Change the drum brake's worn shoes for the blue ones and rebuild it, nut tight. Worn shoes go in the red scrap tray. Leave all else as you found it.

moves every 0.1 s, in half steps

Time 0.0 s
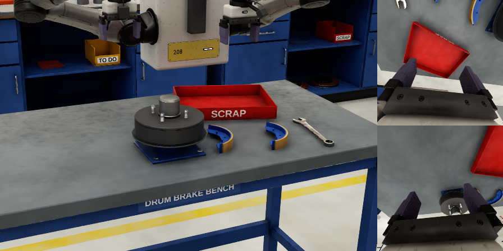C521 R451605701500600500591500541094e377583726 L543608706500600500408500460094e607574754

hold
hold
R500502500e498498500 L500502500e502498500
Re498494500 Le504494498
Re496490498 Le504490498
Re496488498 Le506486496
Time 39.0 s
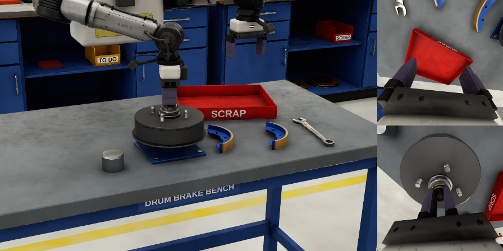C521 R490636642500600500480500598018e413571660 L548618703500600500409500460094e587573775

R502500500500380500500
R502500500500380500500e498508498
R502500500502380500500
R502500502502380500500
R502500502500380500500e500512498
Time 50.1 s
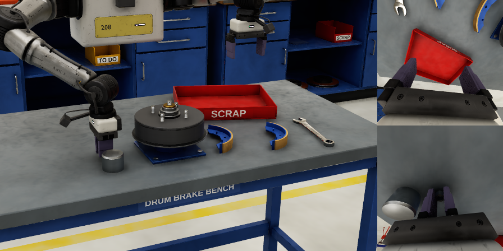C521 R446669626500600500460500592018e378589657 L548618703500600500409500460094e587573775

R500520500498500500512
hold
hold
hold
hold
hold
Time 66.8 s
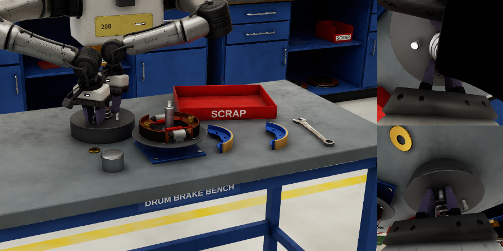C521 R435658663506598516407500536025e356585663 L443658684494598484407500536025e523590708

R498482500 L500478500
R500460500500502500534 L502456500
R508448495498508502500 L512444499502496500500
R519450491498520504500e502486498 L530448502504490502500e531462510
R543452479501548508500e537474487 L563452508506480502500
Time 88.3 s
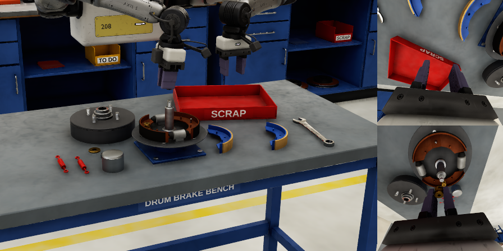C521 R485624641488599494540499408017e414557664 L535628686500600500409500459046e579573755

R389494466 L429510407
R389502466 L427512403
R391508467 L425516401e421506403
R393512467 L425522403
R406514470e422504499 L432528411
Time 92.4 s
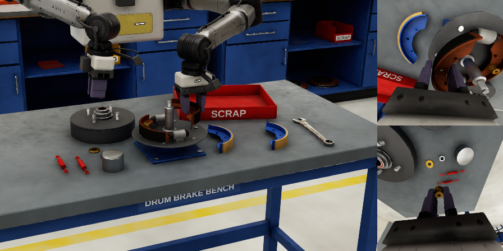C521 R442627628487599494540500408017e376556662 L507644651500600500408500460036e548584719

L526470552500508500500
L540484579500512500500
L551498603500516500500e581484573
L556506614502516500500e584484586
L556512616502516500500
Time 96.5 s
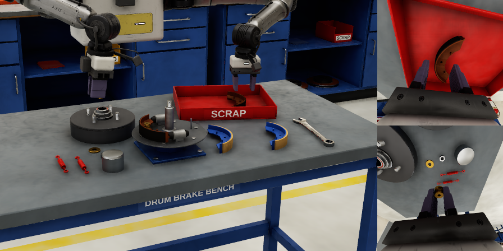C521 R442627628487599494540500408017e376556661 L551653730500600500400500491046e591585798

Re502500500 L535470391500506500500e496480416
L538476381500506500500e492480408
L540480379500506500500e485488405
L540486379e479494403
L540490377500504498500e473498402
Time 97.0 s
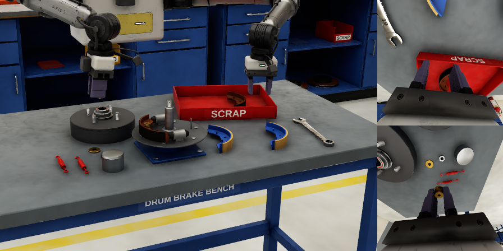C521 R442627628487599494540500408017e376556662 L561647699499600501400499496046e587581774

L540494377498506498500e467502402
L540500379498506500500e461506402
L538508385500504500500e453514403
L533516397500504498500e449520407
L525530426e457528433
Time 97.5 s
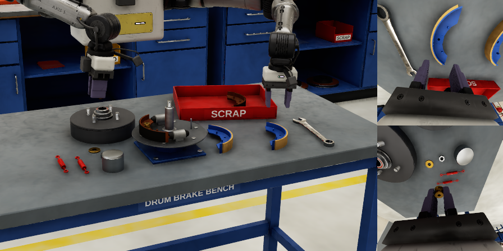C521 R442628628487599494540500408017e376556661 L571648668499600501400499501046e576584747

L517536455498502498500e469524454
L511542481
L504538494
L502526500
L500508502
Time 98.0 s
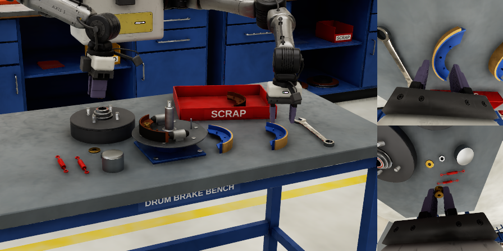C521 R442627628487599494540500408017e376556661 L573657662500600500400500502046e571589741

hold
hold
hold
hold
L502522500
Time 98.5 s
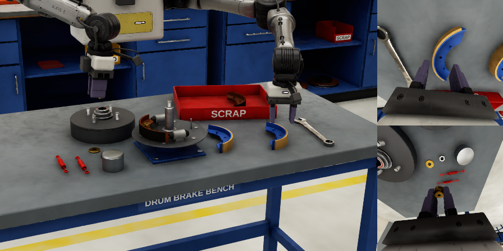C521 R442627628487599494540500408017e376556661 L573656662500600500400500502046e571589741

L504544498500498500500
L500554498
L498548500
L500536500
L502522500
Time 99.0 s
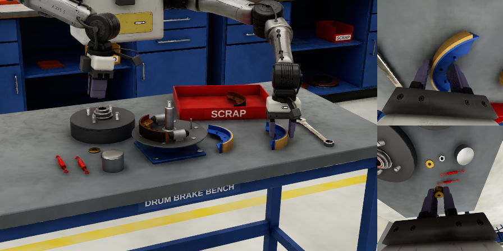C521 R442627628487599494540500408017e376556661 L573668662500600500400500501046e569596739

hold
L500502500
L500500500500500500460
L500500500500500500460
L500500500500500500460
hold
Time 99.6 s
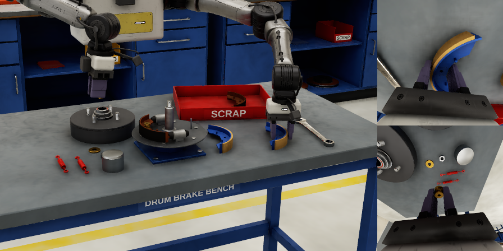C521 R442627628487599494540500408017e376556661 L573669662500600500400500501036e569597739

L500500500500500500462
hold
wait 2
L500478500
L500458500
L496448498
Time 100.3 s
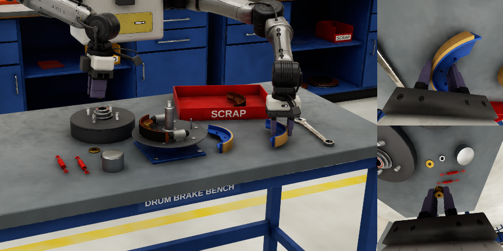C521 R442627628487599494540500408017e376556661 L573665662500600500400500501036e570595740

L486450497500498500500e506466500
L459450491500492500500
L435450487500486500500
L411450482500484502500
Re500500502 L396448479500482502500e478468473
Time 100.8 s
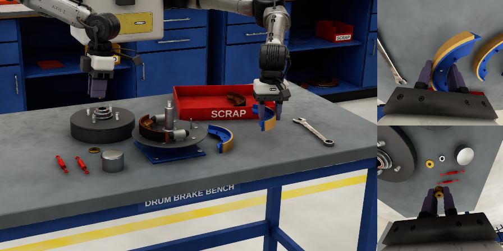C521 R442627628487599494540500408017e376556661 L563654660500600500400500494036e569587738

L390450478500480500500e472466466
L388454478500480500500e465470460
L386458478500480500500e461476461
L386462476500480500500e455476459
L386468478500480502500e449480453
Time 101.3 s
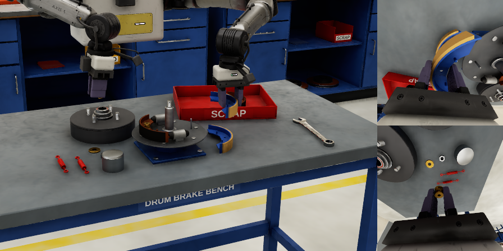C521 R442627628487599494540500408017e376556662 L530641654501600500403500474036e560579728

L388474478500480502500
L402486481500482500500
L421498485500486500500
L451514491500490500500
L476528496
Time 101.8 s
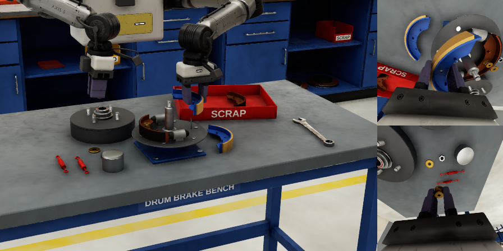C521 R442627628487599494540500408017e376556662 L507639649500600500408500460036e548578719

L494536498
L498534498
L500522500
hold
hold
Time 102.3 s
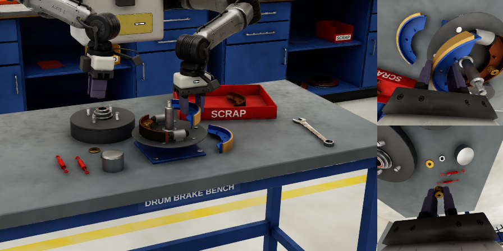C521 R442627628487599494540500408017e376556662 L506646649500600500409500460036e547582718

hold
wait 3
L502500498
L502506498e496498496
L500510498
L500510498
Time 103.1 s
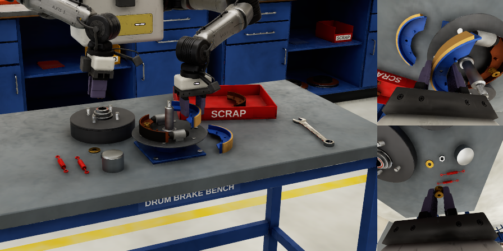C521 R442627628487599494540500408017e376556662 L506647649500600500409500460036e546582718

L500508498
L500508500
L500508500
L500510500
L500510500
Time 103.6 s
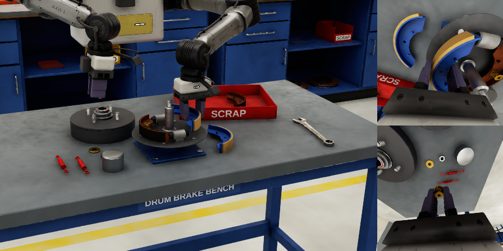C521 R442627628487599494540500408017e376556662 L506650649500600500409500460036e546584718

L500510500
L500510500
L500508498
L500508498
L500508500
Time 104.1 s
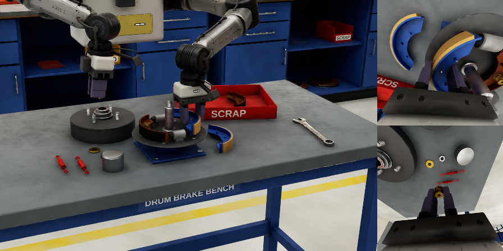C521 R442627628487599494540500408017e376556662 L506652649500600500409500460036e545586717

L502510500
L502510500
L500510500
L500506500
hold
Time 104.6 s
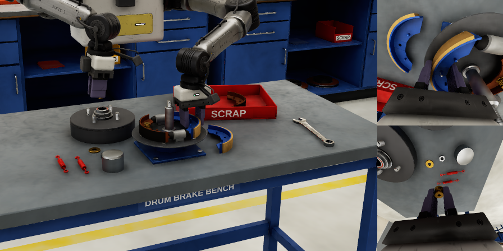C521 R442627628487599494540500408017e376556662 L506655649500600500409500460036e545587717

hold
L500498500
hold
hold
hold
L500500500500500500510
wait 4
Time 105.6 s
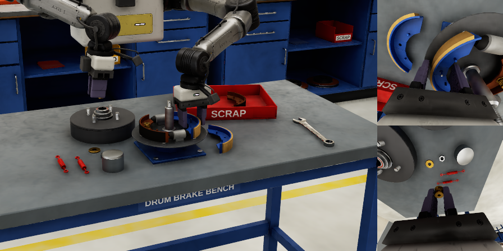C521 R442627628487599494540500408017e376556662 L506655649500600500409500460046e545587717

hold
L500492500
L500472500
L502446500
L504420502
R508500501 L508402505e513442511
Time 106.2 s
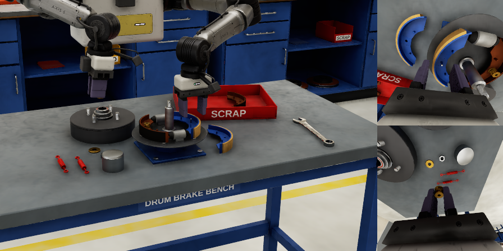C521 R442627628487599494540500408017e376556662 L507644649500600500409500460046e547582718

R527498508 L521392515e524434522
R551496516 L538400527
R576496525 L557424542
R594498530 L574458555
R607498535e596500501 L589490568e577490573
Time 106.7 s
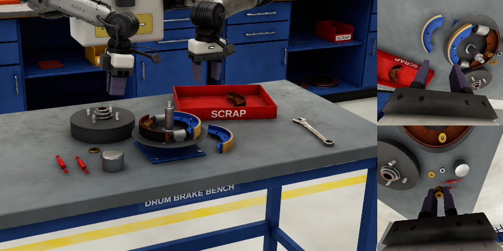C521 R457627633487599494540500408017e389556661 L518623658500600500409500460046e558569729

R613498536e603500507 L599516573e578502583
R615502536e607508513 L601536575e576516585
R613508536e605516517 L593546572e564524582
R613512536e606524521 L581550563e551524573
R607520535e602530525 L568544551e540522559
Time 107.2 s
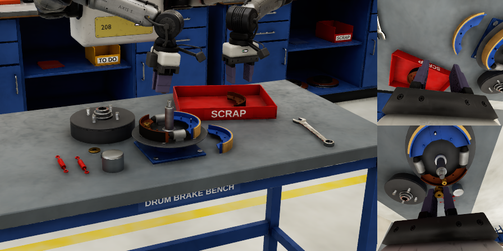C521 R487628642487599495540500408017e417559664 L543631676500600500409500460046e577573750

R592532528e590536526 L549532537e527516542
R570544521 L530520522
R541552513 L511510509
R516550505
R504544500 L500500498
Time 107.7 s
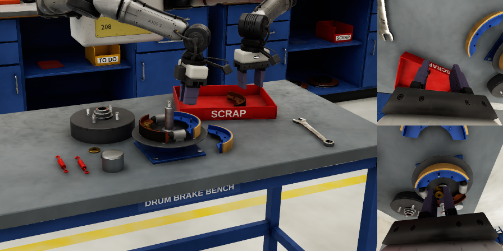C521 R503638647487599494540500408017e433569669 L551636682500600500408500460046e580576756

R500534500
hold
hold
hold
R500500498
hold
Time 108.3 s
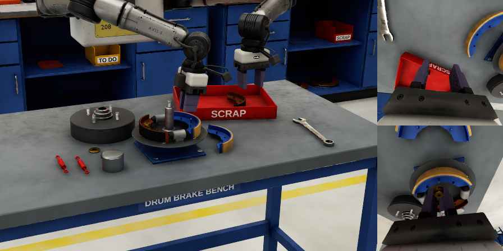C521 R503643647487599494540500408017e434572668 L551636681500600500409500460046e580576756

hold
hold
R500502500
R500506500
R500510502
R500512502
